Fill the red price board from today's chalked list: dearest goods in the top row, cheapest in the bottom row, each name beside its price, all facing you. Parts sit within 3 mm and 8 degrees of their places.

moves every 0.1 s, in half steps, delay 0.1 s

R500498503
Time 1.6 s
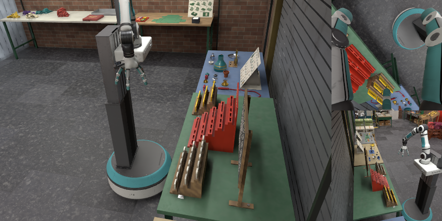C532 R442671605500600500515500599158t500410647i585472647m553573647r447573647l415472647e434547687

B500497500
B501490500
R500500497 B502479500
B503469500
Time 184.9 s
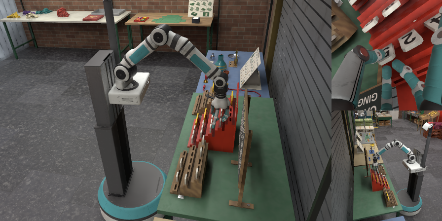C532 R570728584505600498597494478020t500482647i610464632m511514647r490515647l388463630e487609617

R459490440500500497500i502499498l498500498
R445506423
R438514412500500497500
R437518409l497499497
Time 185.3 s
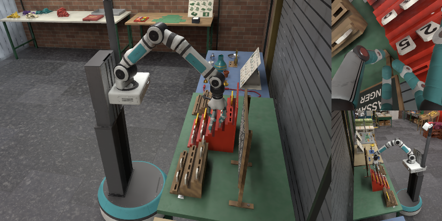C532 R562725573506600498597493478020t500482647i612464630m511514647r490515647l389464631e482607613

R436520411500502497500
R438520412
R438520412500502497500
R439520413l498499498
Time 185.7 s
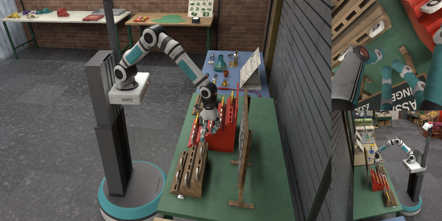C532 R549730554508600498597491477020t500482647i613463629m511514647r490515647l388464630e477607604

R440522416
R451528435498500499500l499499499
R468536456
R483536480
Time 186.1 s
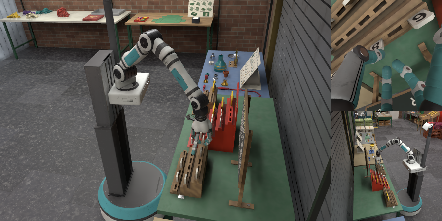C532 R537735537510600498597490477020t500482647i613463629m511514647r490515647l387463629e474611595

R493530492
R497524500
R499522502
R498514503
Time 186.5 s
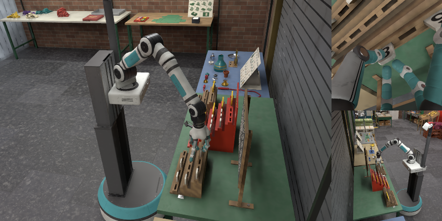C532 R535742534510599498597490477020t500482647i613463629m511514647r490515647l387463629e475615591

R499504502
hold
R499498502
hold
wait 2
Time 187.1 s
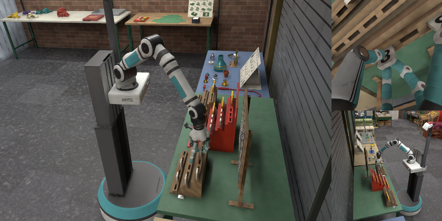C532 R535745534510599498597490477020t500482647i613463629m511514647r490515647l387463629e475616591

R499498504
hold
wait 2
Rt500503500m498498500r501498500
Rt500505500m496496500r503496500
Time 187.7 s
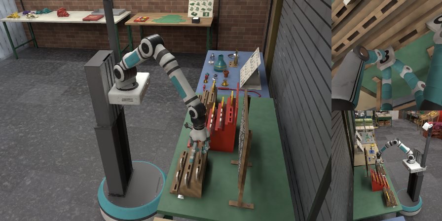C532 R535745534510599498597490477020t500482647i613463629m511514647r490515647l387463629e475616591

Rt500505500m496496500r503496500
Rt500505500m496495500r503496500
Rt500505500m497495500r503495500
Rt500506500m496494500r503495500
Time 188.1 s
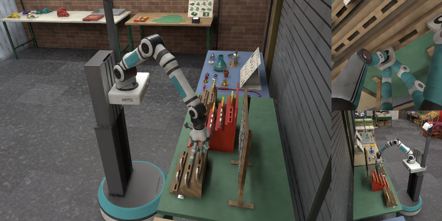C532 R535745534510599498597490477010t500487647i613463629m507510647r492511647l387463629e475616591

Rt500502499m498497498r502498499
Rt500507495i499500501m495493495r504495496l501501501
Rt500512491i496501504m493490491r507491492l504502504
Rt500516490i493502506m491488491r509489492l507502506
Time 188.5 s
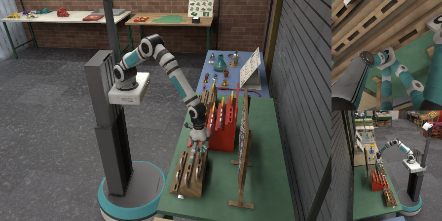C532 R535745534510599498597490477007t500488648i613463629m506509648r493509648l387463629e475616591

R497494500i493503506r508490492l506502505
R497482500i494502505l506502505
R499472502i494502505l506502505
R498464503i494502504l506502505
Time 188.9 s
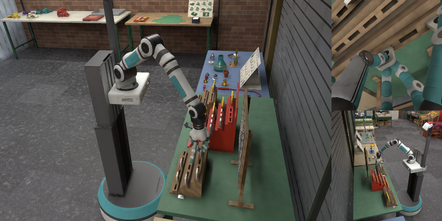C532 R535743534510599498597490477005t500490646i605466636m506508647r493509647l394466635e475615591

R501456506l506502504
R510440517500500497500
R521432533i495502503l501500501
R534436555i494502504l503501502
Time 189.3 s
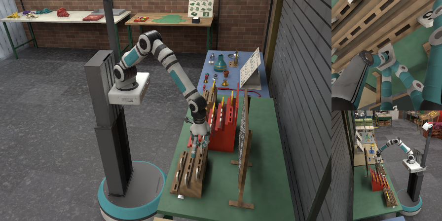C532 R536734535511599498597489477005t500490646i599468640m506508647r493509646l401468641e473610595

R547446572500500497500
R555456580i496501502l502501501
R556464583500500497500
R554470585500500497500l501500500
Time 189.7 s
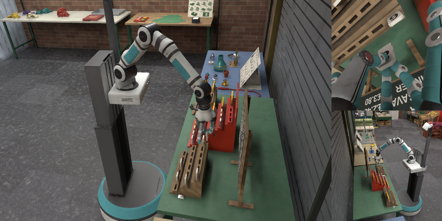C532 R546722549512599497596487477005t500490646i593470644m506508647r493509646l404469642e472604604

R555470585499500494500i499500500l503501501
R557470584i498501501l504501502
R557468584501500496500i498501501l504501502
R556470583501500496500t500514491i498501501l504501502
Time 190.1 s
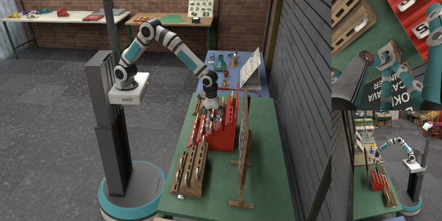C532 R558716567515599496596485477005t500490646i591470644m506508647r493509646l406470643e474601614

R556470583499500494500
R556470583
R556468583501498496500
R556470583501498496500
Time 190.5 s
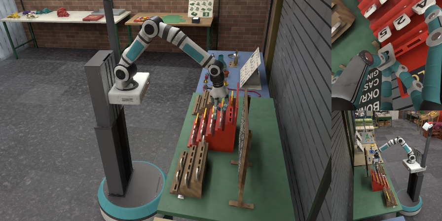C532 R571710585517598495596482477005t500490646i590471645m506508647r493509646l410470645e477600621

R554474582500500497500
R552488578500500497500
R544504565
R526522539500500497500
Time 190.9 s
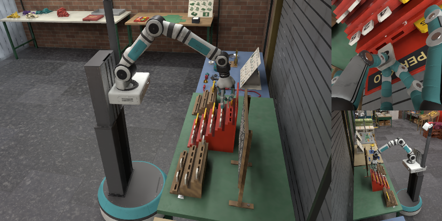C532 R583705603520598495595480477005t500490646i590471645m506508647r493509646l410470645e481601628

R511532515
R500530503
R496520499
R497508498
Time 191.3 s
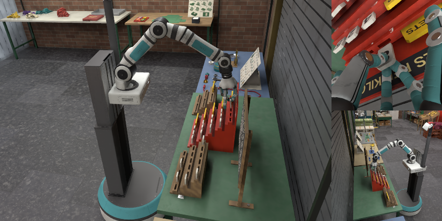C532 R588711608520598494595479477005t500490646i590471645m506508647r493509646l410470645e485604630

hold
hold
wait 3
R495498496
hold
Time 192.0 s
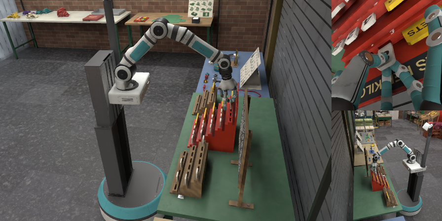C532 R588713608521598494595479477005t500490646i590471645m506508647r493509646l410470645e485605629

hold
R498498499
hold
R498500499
R498504499501500498500
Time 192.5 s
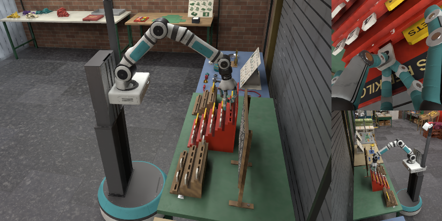C532 R587713608521598494595479477005t500490646i590471645m506508647r493509646l410470645e485605629

R498506499502500497500t500514492m492487491r508491493l501501500
R497508498
R498508499
R498510499
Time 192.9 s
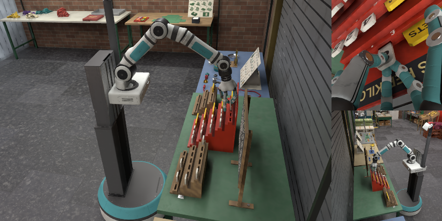C532 R587715608522597495595478477005t500490647i590471645m506508647r494509646l411471645e485605629

R498510499
R498510499501500496500
R498510499498500489500
R498508499496502482500
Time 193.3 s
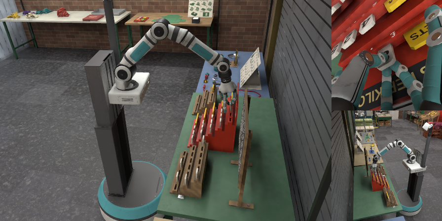C532 R588717608524597495594476477005t500490647i590471645m506508647r494509646l411471645e486606629

R500508500495500479500
R501510498495500479500
R501510498495500479500
R501504498496500485500
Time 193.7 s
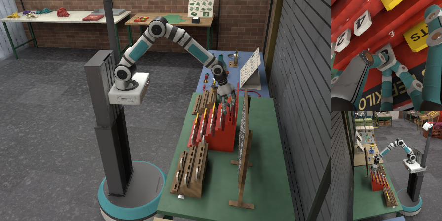C532 R588720608537592492590462478005t500490646i590471645m506509648r493510647l411471645e483603629

R500500497
Rt500512492r508488492
hold
Rt500510494m492487491r507490493
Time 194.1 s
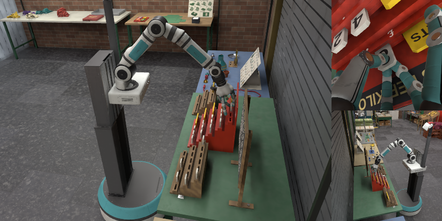C532 R589720608541591491588458478006t500491646i590471645m506510648r493510647l411471645e482602630

Rt500504498m497494497r503496497
Rt500500501m500501500r500501500
Rt500499500
Rm501500500r500500499
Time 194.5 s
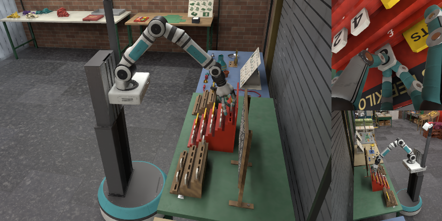C532 R589720607541591491588458478009t500490646i590471645m507511649r493512648l411471645e482602630

Rt500499499m501500499r500500499
Rt500497500i502499499m502501499r499501499l498499499
Rt500493500i507498497m504505498r496504499l493498497
Rt500492501i513496492m504504498l488496493
Rt500495501i513496492m502502499r498502500l487496492
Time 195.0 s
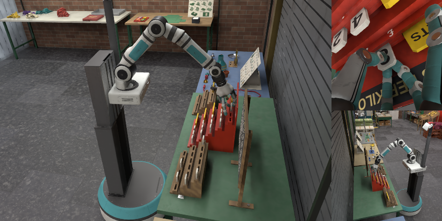C532 R589720607541591491588458478014t500486646i592470644m508513647r491513647l409471644e482602630

Rt500499500i511496492r499500500l487496491
R498488499t500501500i511496491r500499500l490496493
R498474499i509497493m500499500l492497494
R494462495l494498495
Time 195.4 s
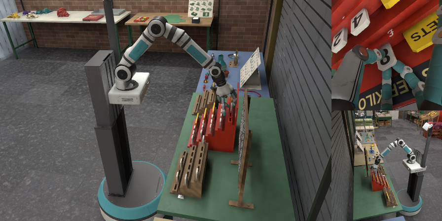C532 R589719607541591491588458478020t500482646i606466635m510515646r489515646l394466634e482602630

R491456488i503499497
R477470463500500503500
R464490434501500506500
R452508413501500506500
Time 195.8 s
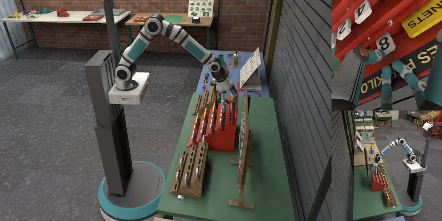C532 R587712604541591491588458478019t500482646i612464630m511514646r489514646l388464630e478599629

R447516407501500506500
R445518405502500507500i501500500
R445518405502500507500
R447518407501500508500
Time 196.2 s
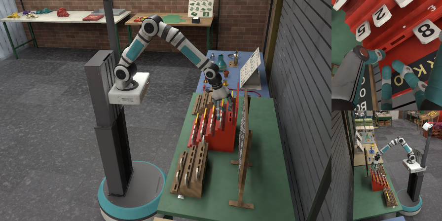C532 R576715585537593492590462478019t500482646i613463629m511514646r489514646l388464630e475599622

R447518407501500508500
R447518407501500508500
R445518405500502510500
R445518405500500510500
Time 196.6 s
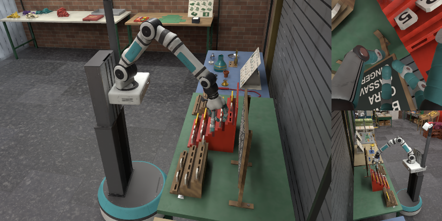C532 R565719565531595494592468478019t500482646i613464629m511514646r489514646l388464630e474601612

R447518407500500510500
R447518407503500510500
R449518408503500510500
R447518407500500510500
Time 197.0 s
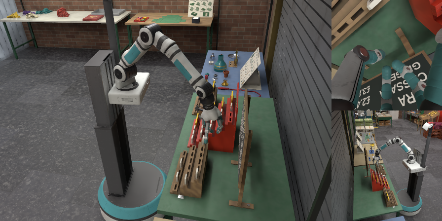C532 R554724545524597495594475477019t500482646i613464629m511514646r489514646l388464630e474606602

R446518408500502510500
R446518408501502508500
R447518409501500508500
R447518409500500507500
